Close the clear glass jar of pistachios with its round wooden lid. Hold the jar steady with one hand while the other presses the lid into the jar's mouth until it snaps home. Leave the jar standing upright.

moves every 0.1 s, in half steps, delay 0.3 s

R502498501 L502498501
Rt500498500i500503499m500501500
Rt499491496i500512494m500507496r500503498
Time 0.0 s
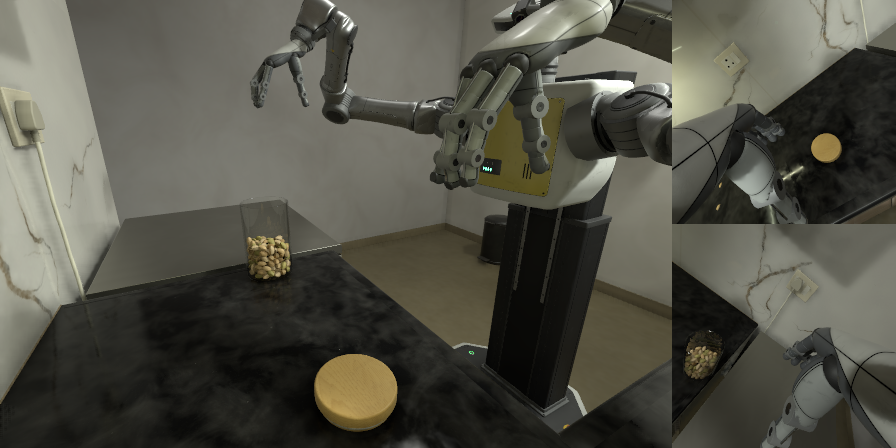C519 R470488469500600500410500457103t509490633i525612635m507613635r489613631e507487553 L541511333500600500590500543104t509510633i525388635m506387635r489387631e631511313

Rt498481490i500522486m500514491r500512493
Rt497476485i500525480m500521485r500520487
Rt498481487i500518484m500520484r500521485
Rt499489491i500509490m500512489r500518484
Ri500504495m500509491
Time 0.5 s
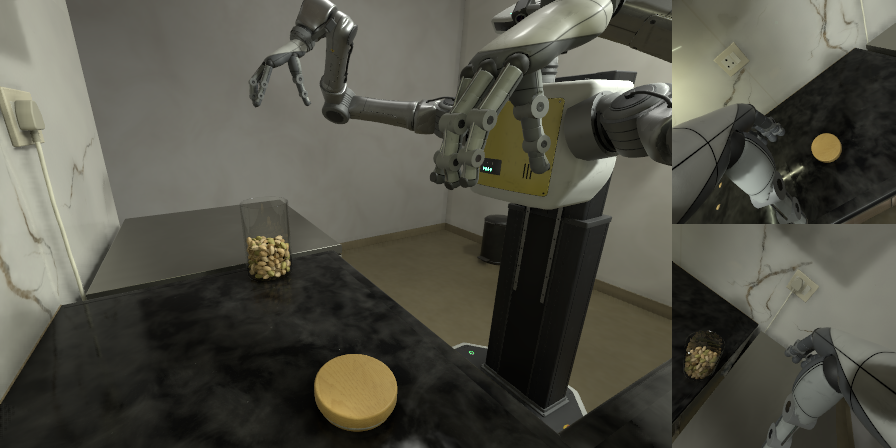C519 R470488469500600500410500457103t507476627i525628627m507623629r489621627e507487553 L541511333500600500590500543104t509510633i525388635m506387635r489387631e631511313

Rt500498498r500506494
hold
Lt500502500i500498499m500499500
Lt499509497i500488495m500493497r500497499
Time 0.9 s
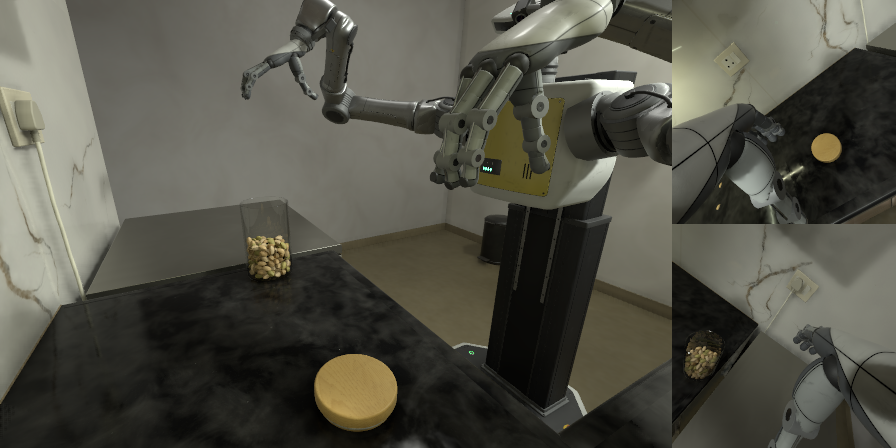C519 R470488469500600500410500457103t506461615i525641613m507641614r488642609e507487553 L541511333500600500590500543104t509510633i525388635m506387635r489387631e631511313

Lt498519490i500479487m500484490r500492495
Lt497524485i500475480m500476483r500482488
Lt498520486i500481482m500478482r500475481
Lt499511491m500488489r500483486
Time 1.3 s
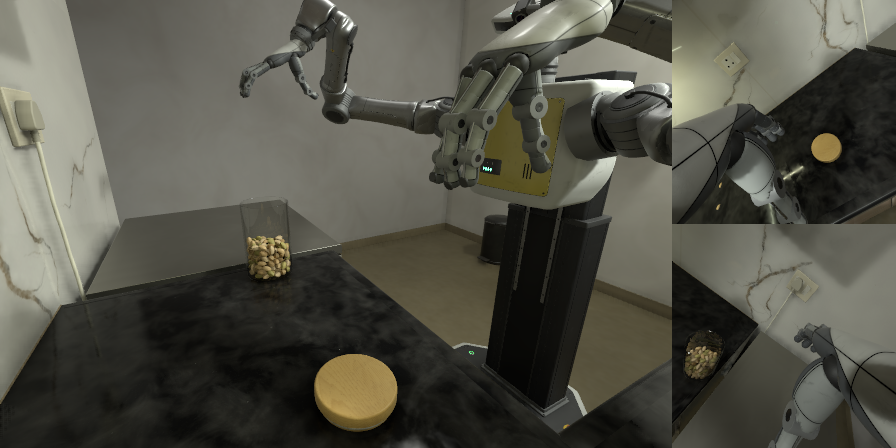C519 R470488469500600500410500457103t506461615i525642612m507643612r488643608e507487553 L541511333500600500590500543104t508519629i525376630m507380632r489384630e631511313

Lm500494493
Lt500502498m500497497r500495494
Rm500500501r500499501 Lt500500499i500502501m499500500r500498498
R505512498493504501500t500502502i500496504m500496504r500496504 L496504503t500498501i500505504m500505505r500504504e500494500
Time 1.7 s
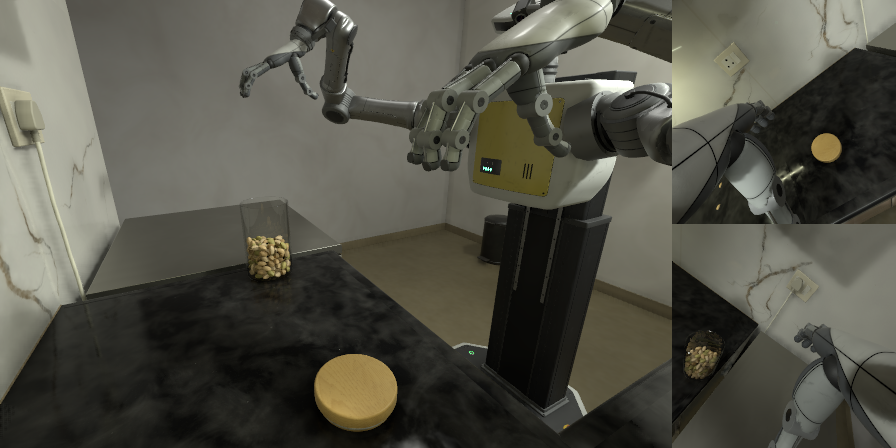C519 R470488469500600500410500457103t506461615i525642612m507643612r488643608e507487553 L541511333500600500590500543104t506538616i525358612m507360615r489361613e631511313

R508536493479512500500t501506504i500493507m500493507r500492507 L486514501t501493504i500508507m500509508r500509509e503486499
R510552490472518501500t501508508i500490509m500490509r500490509 L477522501t500492508i500510510m500511510r500511510e496494500
R511558488469520499500t501512509i500489509m500489509r500489509 L471528502t501489509i500511510m500511509r500511509
R509558487469518499500t501510507i500494505m500494505r500495505 L465534501t501491507i500511509r500505504
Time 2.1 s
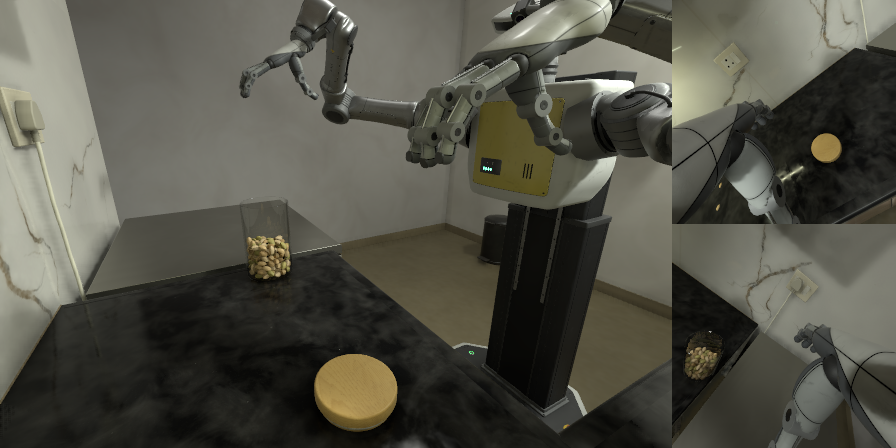C519 R470490468500600497409498459103t506462616i525640614m507641614r489641611e508490556 L540511333500600500590500543104t506538616i525361615m506361616r489362613e632509313

R510556485469518499500t499509505i500495503m500497501r500495504 L462536499t500496503i500506504m500505504r500505504
R512558486469520499500t500496499i500500501m500500501r500499501 L462538499i500504503m500504503
R514558487469520499500t500499500i500497503m500496504r500497502 L462540499
R512560486470518500500t500499499i500497503 L459540500t500499500
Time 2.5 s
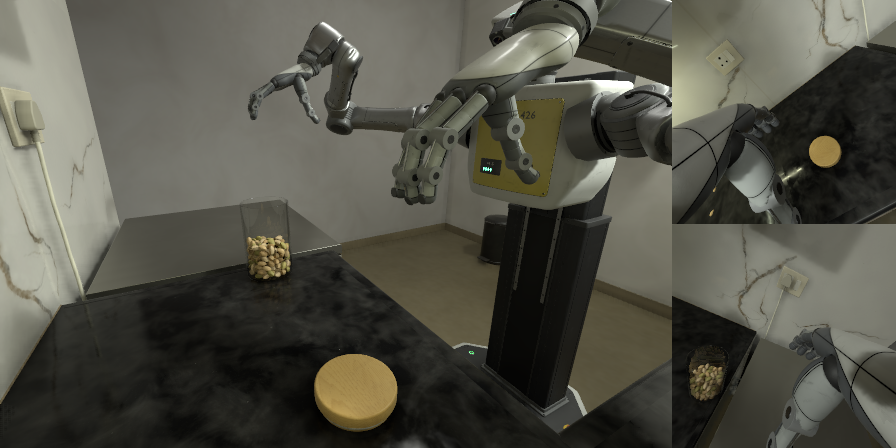C519 R472502465498597475404491473103t507474625i525629623m507630624r489630620e511502562 L533518333501600500590499543104t507526626i525374627m506373626r489373622e627512314

R513560484470518500500 L459542500
R511560483469520499500r500499501 L462542499t500497500
R511560483469520499500t500501500 L462542499t500501500i500501500
R511558481469518499500t499502501i500497501m500498500 L463544500t499497501i500503501m500501500
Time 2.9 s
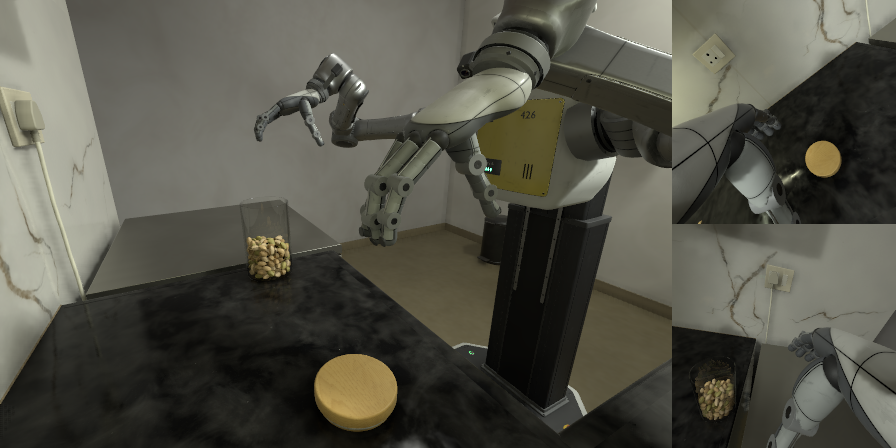C519 R474514461493589454401487490103t507474626i525626626m507626627r489627623e514516566 L524527333501600500590499543104t507525627i525376628m506376629r489375625e621518316

R510558478470518500500t500501500i500500499m500500499 L463544500t500498500i500500499m500499500
R508560477470520500500i500501500 L466546500i500499500e474538518
R507558474470520500500m500501500 L469548499m500499500e473540520
R505556471469520499500 L472548501
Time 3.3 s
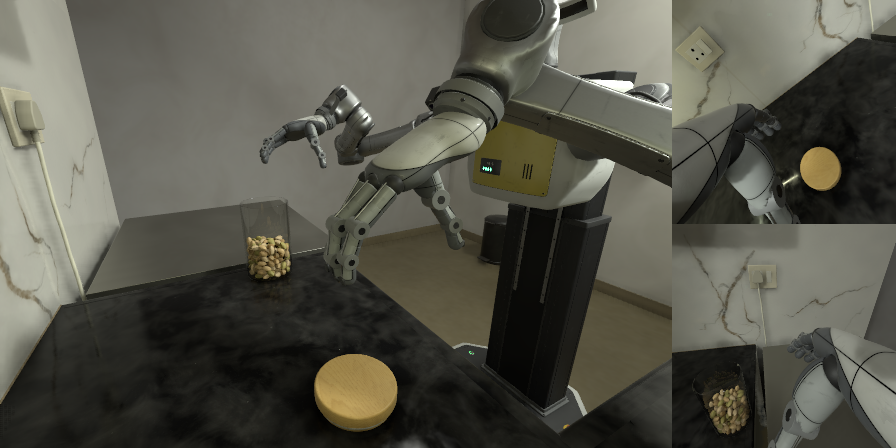C519 R475526456486576437401488507103t507476627i525624627m507625628r489626623e519535564 L516536333501600501590499543104t507523627i525378629m506377629r489375625e616523318

R503556470468520500500 L475548500
R500554466470518501500 L479544500
R498550462470518500500e546586445 L487540499
R494544458473518499500e539572442 L493534501
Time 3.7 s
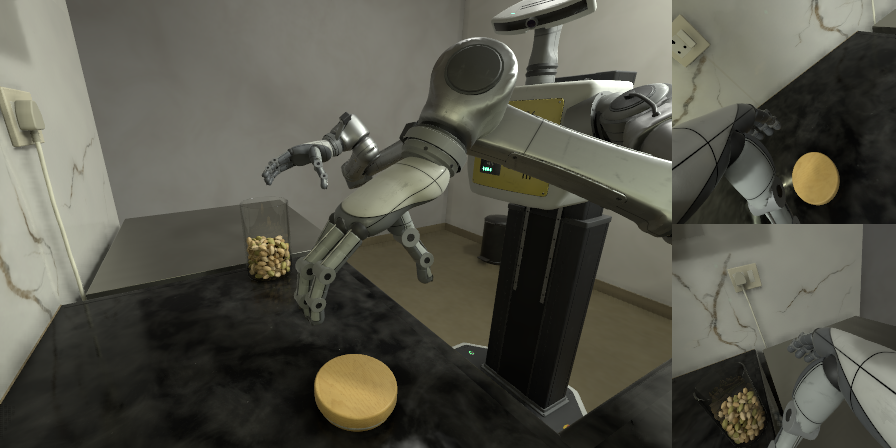C519 R476538450477561424403492523103t507477626i525626627m507626627r489626623e526557557 L509547332501600501590499543104t508521627i525376629m506376629r489375625e612530322

R491536458477516501500e532558442 L497532501
R492524468484510500500e521538457 L499522502
Re509516480
R500500500
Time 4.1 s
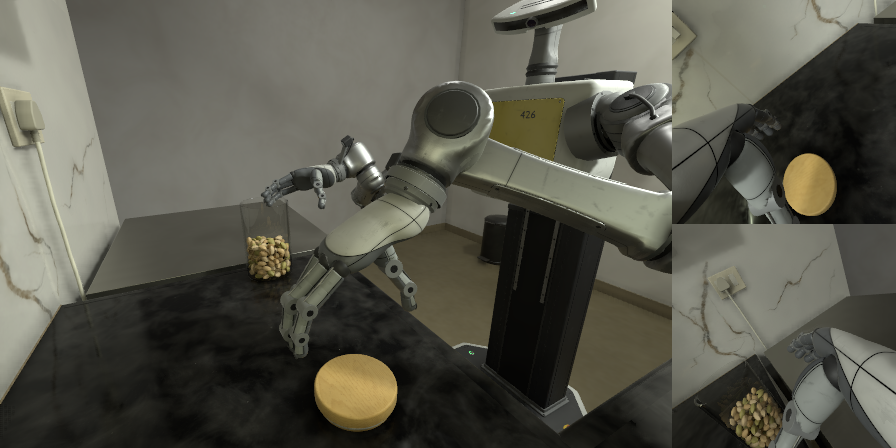C519 R474548441466545417407498537103t507477626i525626627m507626627r489626623e535573545 L506555332500600500590500543104t508521627i525376629m506376629r489375625e611534323

hold
hold
hold
hold
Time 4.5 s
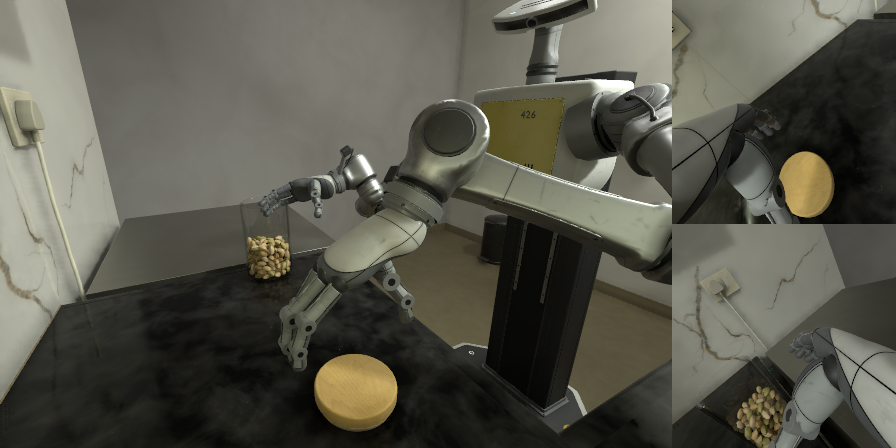C519 R473550438464540416408500540103t507477626i525626627m507626627r489626623e536575543 L506557332500600500590500543104t508521627i525376629m506376629r489375625e611535324

R504496502 L502496501
hold
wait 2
R488514473t500502501i500496503m500498502r500498502 L502524501t500498501i500504502m500503502r500503502
R475530443t501505502i500493504m500495503r500495504 L502550501t501495503i500507504m500506504r500506503
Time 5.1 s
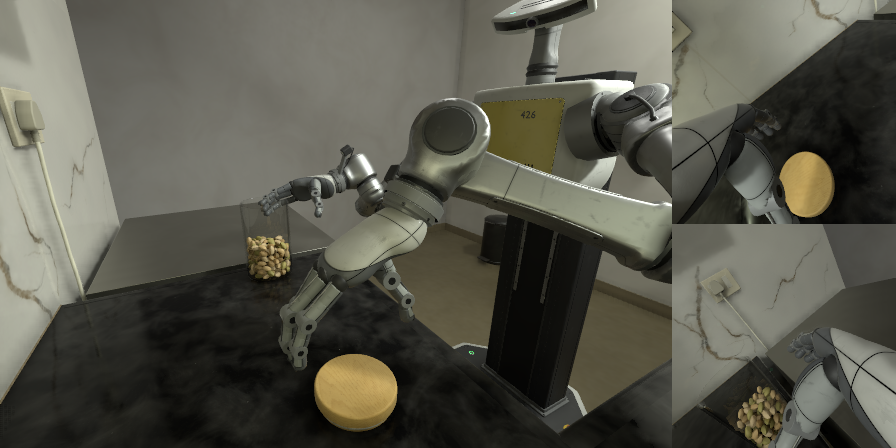C519 R473549438464540416408500540103t507477626i525626627m507626627r489626623e536575543 L506557332500600500590500543104t508521627i525376629m506376629r489375625e611535324

R469538424i500492504m500495503r500494504 L500566500r500506503
R469536424m500495503r500494503e487504433 L500564500m500505502r500505503
R474530435t500502501m500496503 L504554502t500501499r500502502
R480522453t500502502r500498501 L504538502
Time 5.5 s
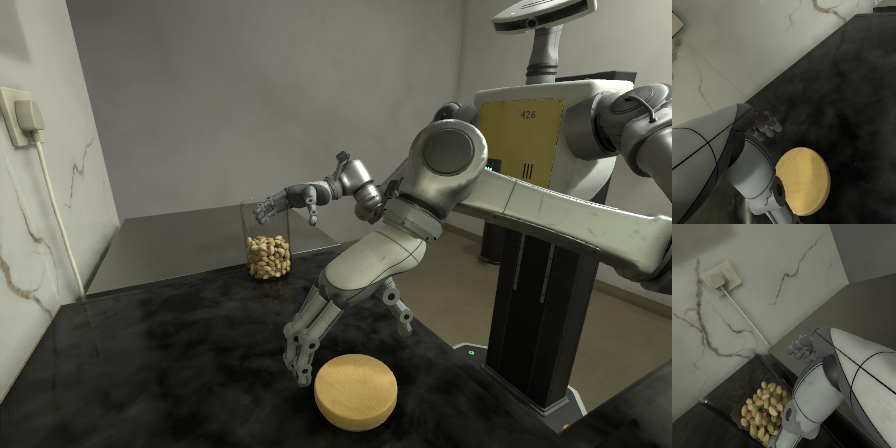C519 R468556426464541416408500539103t508481628i525619631m507621630r489621627e535577533 L505568332500600500590500543104t508517629i525383632m506381633r489381628e613539325

R491510475t500503502 L504520502t500499501
Rt500505501i500498501m500499500 Lt500499500i500501500
Rt500502501i500500501 Lt500493502i500504501m500502500
Lt500498501i500499500m500500501
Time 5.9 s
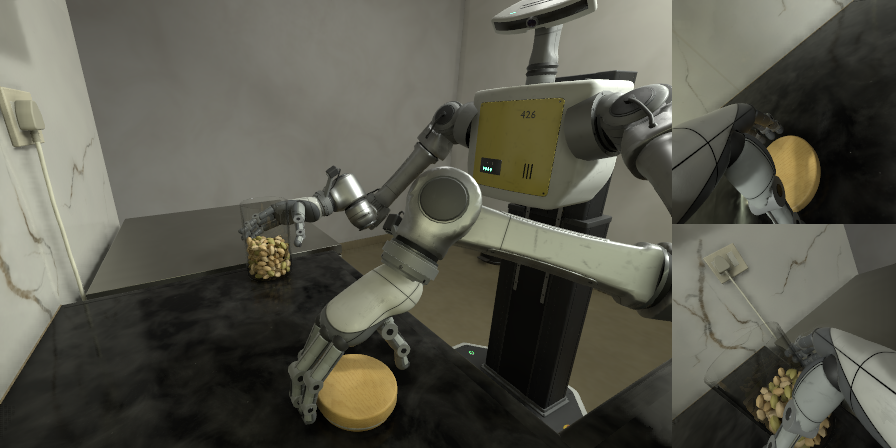C519 R464560417464541416408500540103t508484630i525617632m507618633r489618629e534577524 L506575332500600500590500543104t508517629i525383633m506383633r489382629e614544326

Rt500499500i500501500m500501500 L501498503t500497501i500501500m500501500
Lt499492502i500504501m500502500
L501498503t500501500i500499500m500499500
hold
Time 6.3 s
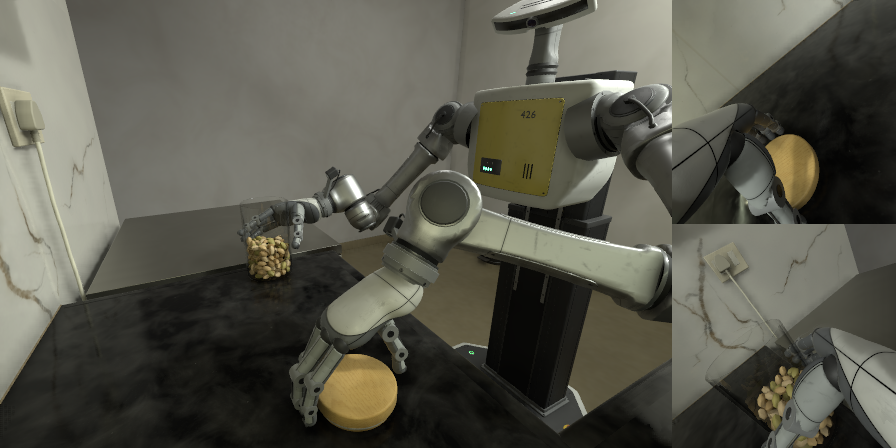C519 R464560417464541416408500540103t508485631i525618633m507617633r489618629e534577524 L506575332500600500590500543104t509513631i525385633m506384633r489382629e615544326

hold
L501498503
hold
hold
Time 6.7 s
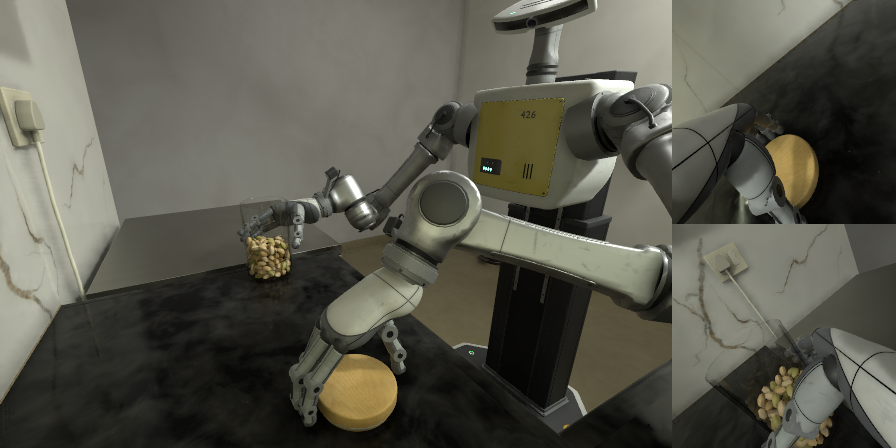C519 R464560417464541416408500540103t508485630i525618632m507618633r489618629e534577524 L505575332500600500590500543104t508514631i525383633m506383633r489382629e614544326

Rt500503502i500494503m500496502r500496502 Lt500497502i500505502m500504502r500505502
Rt501507503i500491503m500492502r500493503 Lt501494503i500507503m500508502r500508502
Rt501510503i500488502m500490502r500490502 Lt501491502m500506501r500506501
Rt502511502i500498501m500489501r500490501 Lt501495501i500504501m500505500r500504500
Rt501508500i500505499m500494500r500495500 Li500504500m500505500r500505500
Rt499494498i500505499m500495500r500495500 Lt500501500i500503499
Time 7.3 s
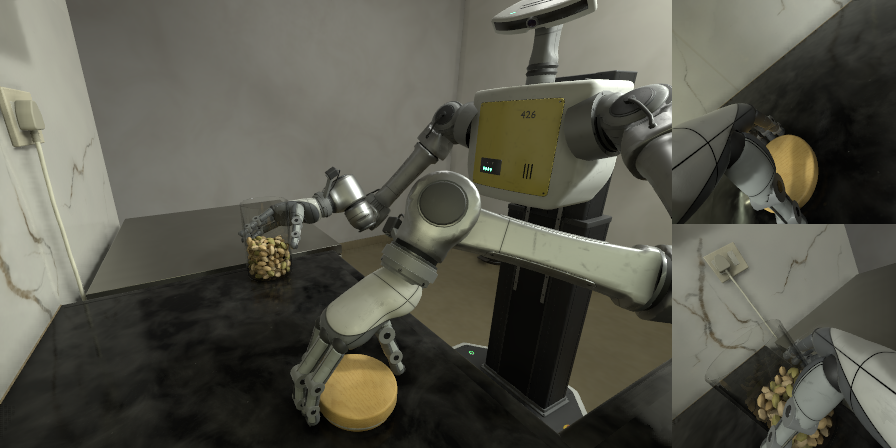C519 R464560417464541416408500540099t509493633i525608635m506609635r489609631e534577524 L505575332500600500590500543101t509507634i525390636m506390635r489390631e614544326

Rt499505501i499485503m500497500r500496500 Lt500499500i500502499m500501500
Rt500521503i499476504m500494501 Lt499498500i500502500m500502500r500503500
Rt501537502i499476503m500491500 Lt500486502i500508502m500505500r500503500
Rt501540502i499482502 Lt500480503i499511503m500508501r500503500
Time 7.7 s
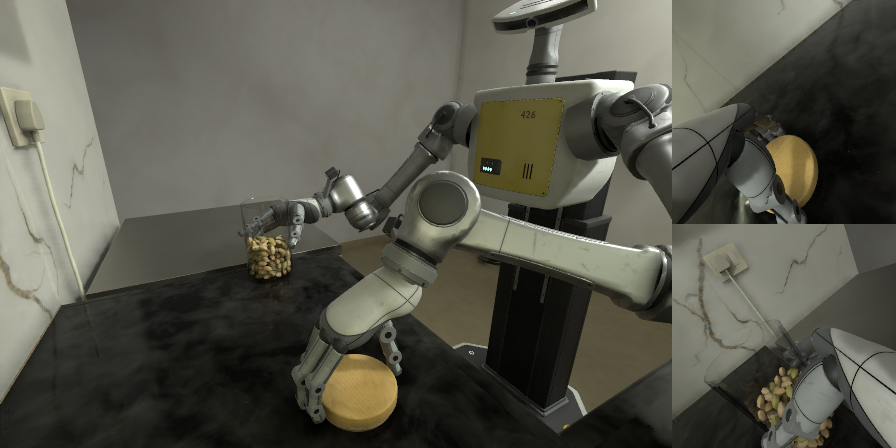C519 R464560417464540416408500540099t509490632i525608636m506603635r489603631e534577524 L505575332500600500590500543098t509507633i525394635m506392635r489394631e614544326

Rt501539502i499483501m500495500 Lt499487502i500506502m500506501
R502500501t501537502 Lt499486503i500510500m500510500r500504501
Rt501537501m500494500 Lt499486503
Rt500534501m500490500r500493501 Lt500483503
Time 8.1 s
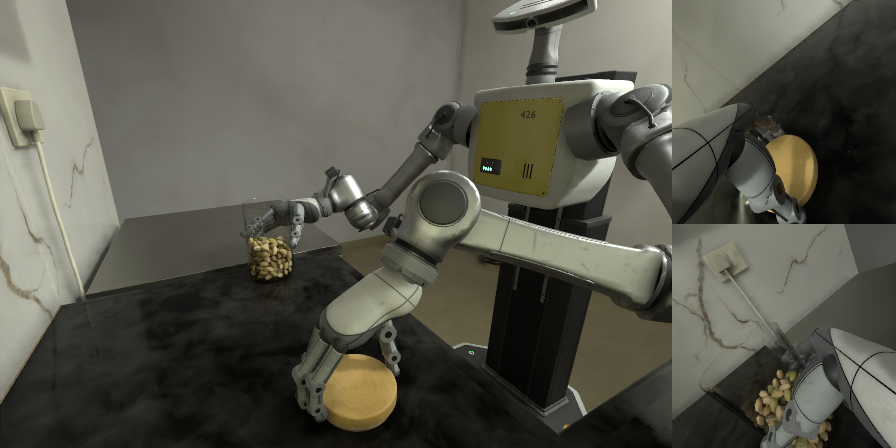C519 R464560417464540416408500540094t509493633i525605637m507602635r489603631e534577524 L505575332500600500590500543094t510505634i525396637m506393636r489396631e614544326

Rt500533501i499486502r500492501 Lt500483503i499507501m500508500r500501500
Rt500532501 L500482504t500485502i499505500m500507500
Rt500532501 L497452510t500486502
Rt500532501 L490426526t500487502m500507500r500501500
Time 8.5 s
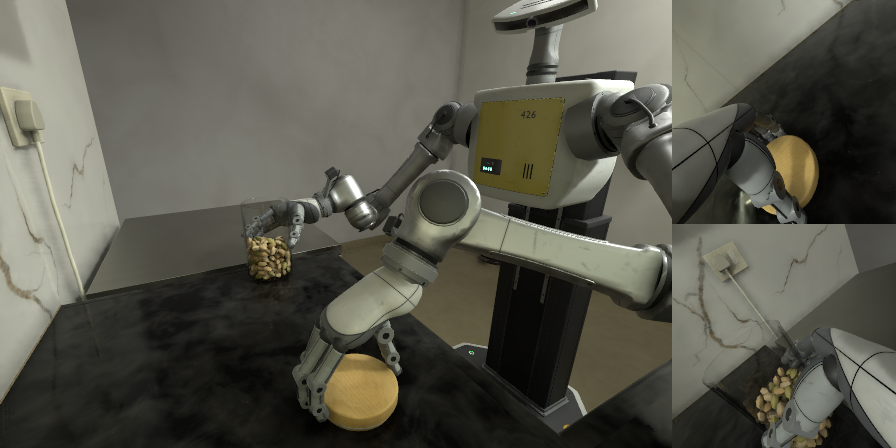C519 R464560417464541416408500540092t510495633i525604636m507604635r489604631e533577524 L506575332500600500590499543094t509507634i525398636m506395635r489397632e614544326

Rt500533501 L479418550t500488502i499505501
Rt500533501 L469424569t500489502
Rt500533501 L463432580t500489502
Rt500533501 L461438583t500489502e427470528
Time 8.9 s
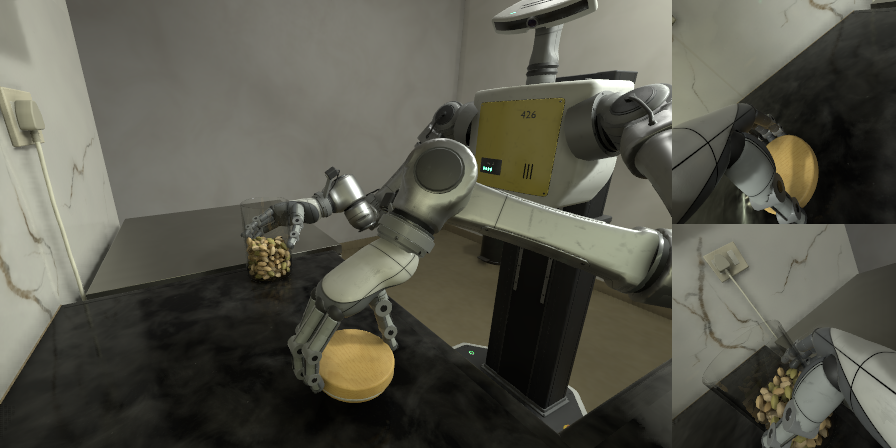C519 R464560417464541416408500540092t510495633i525604636m507604635r489604631e533577524 L502561339500600500590500543094t509506634i525398635m506394635r489397631e609539326

Rt500532501 L461438583t500489502m500506500
Rt500532501 L463438584t500489502
Rt499532501 L463440584t500490502
Rt499532501 L463440584499502502500t500490502
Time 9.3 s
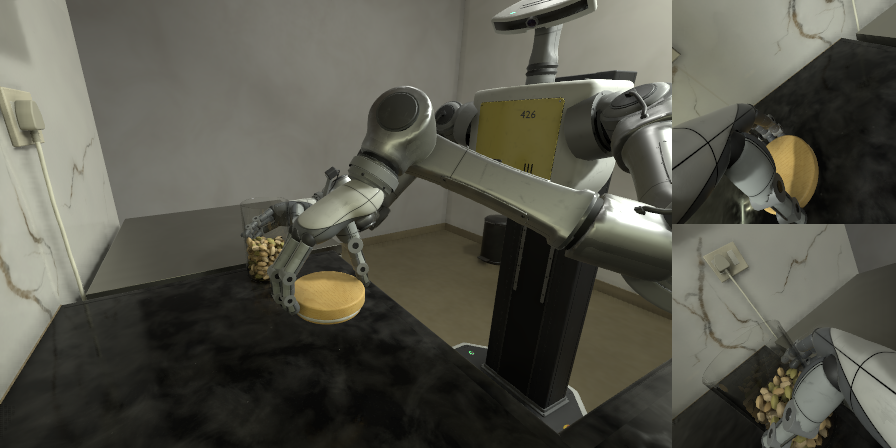C519 R464560417464541416408500540092t510495633i525604636m507604635r489604631e534577524 L494548356500600500590500543094t509507634i525398636m506394635r489397631e594533332

Rt499532501m499489500 L460442585t500490502i499504500
Rt499532501 L459448587t500489502
Rt499532501i499486502 L460456590t500489502
Rt499532501 L460464594t500489502i500504501e438464562
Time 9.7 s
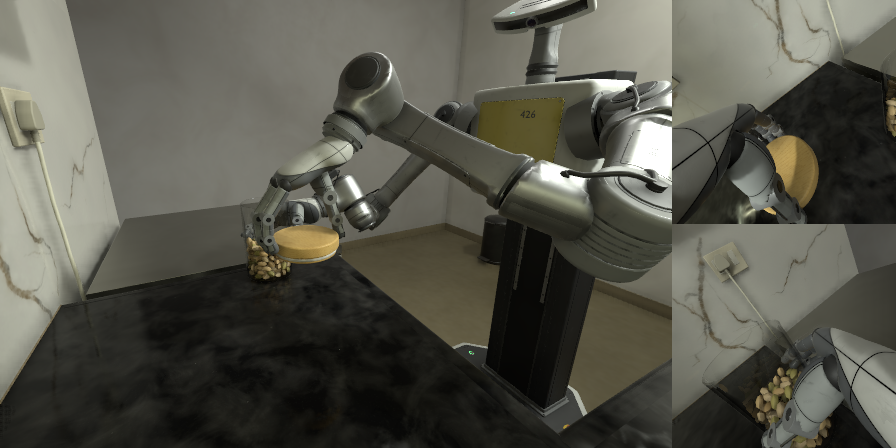C519 R464560417464541416408500540092t510495633i525604636m507604635r489604631e534577524 L486537372500600500591500542094t509507634i525398636m506395635r489397631e579526342

Rt499532501 L457472595t500489502
Rt499532501 L456480597t500490502
Rt499532501 L455490598t500490502
Rt499532501 L458498593t500490502
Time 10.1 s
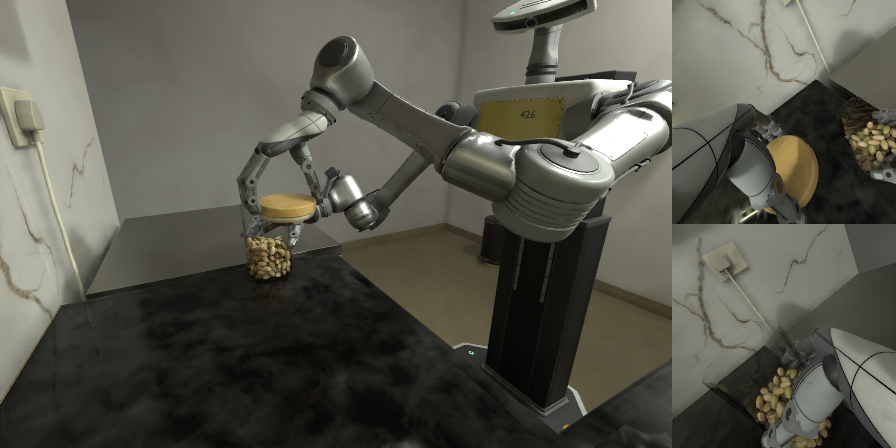C519 R464560417464541416408500540092t510495633i525604636m507604635r489604631e534577524 L476530394500600500591500542094t509507634i525398636m506394635r489397631e566519355

Rt499532501 L461502588499500502500t500489502
Rt499532501 L468508574t500489502
Rt499532501 L475514557t500489502e479484546
Rt499532501 L486514533t500490502e489488524
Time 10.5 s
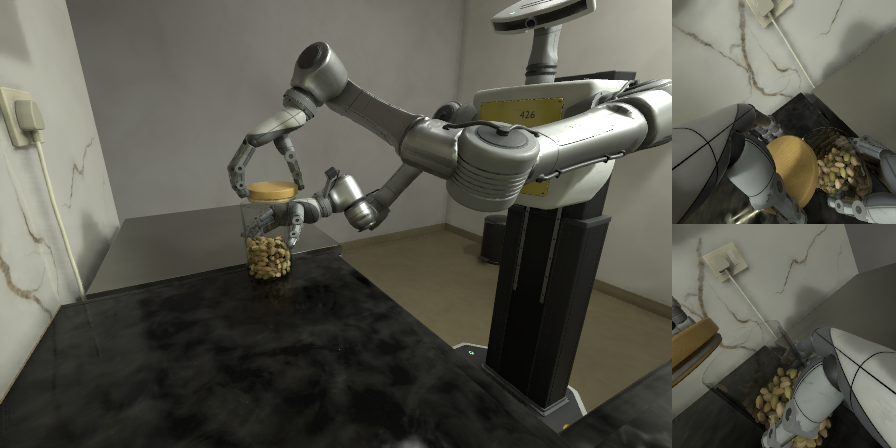C519 R464560417464541416408500540092t510495633i525604636m507604635r489604631e533577524 L468529411500600499591500543094t509507634i525398636m506395635r489397631e556515372

Rt499532501 L495506513t500490502e495492509
R503498499t499532501 Lt500490502
Rt499532501i499487502 Lt500489502
Rt499532501 Lt500489502
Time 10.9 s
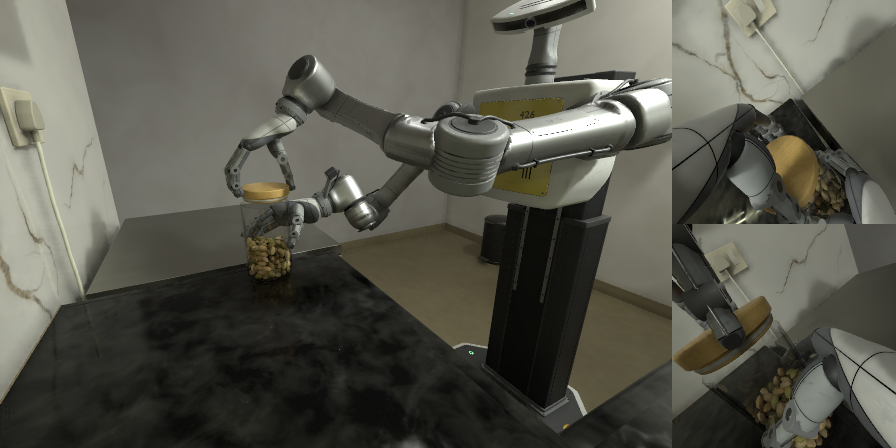C519 R464560417464541416408500540092t510495633i525604636m507604635r489604631e533577524 L463532419500600499590500543095t509507634i525398636m506395635r489397631e553512378

Rt498532501r500492501 Lt500489502
Rt498532501 Lt500490502
Rt498532501 L506498497t500490502i499504500
Rt498532501 Lt500490502
Rt498532501 Lt500489502
Rt498532501 L503496499t500489503
